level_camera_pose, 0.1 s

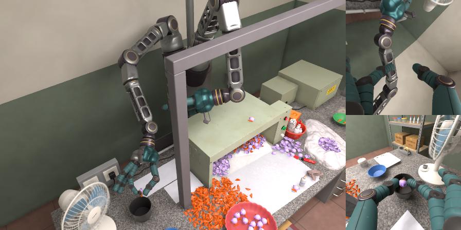R -249 1140 781, -13 43 -90, -99 1 15, 24, tips 0 -28 231, 37 124 232, 0 24 234, -37 125 232. L -74 823 1059, -97 25 5, -22 -70 -68, 60, tips 0 46 232, 37 -164 207, 0 -43 235, -37 -164 207. Camera 1293, -4 63 77, 100 7 0
R438785445487543410401501515024t500500500i500500500m500500500r500500500 L482706515403525505478430432060t500500500i500500500m500500500r500500500

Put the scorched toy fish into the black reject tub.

R437790439487543410401501515009t500511496m500482493 L482706515403525506478430432061
